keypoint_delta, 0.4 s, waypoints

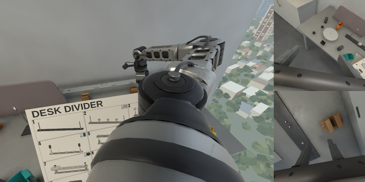R 19 415 560, 0 100 0, 1 0 100, 46. L -482 125 -215, -51 70 51, 71 0 71, 110. Base. Head -75 38. Camera 1251, 0 62 79, 100 0 0

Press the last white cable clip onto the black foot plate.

R636500573525499503475500494 L500500500 B500500500
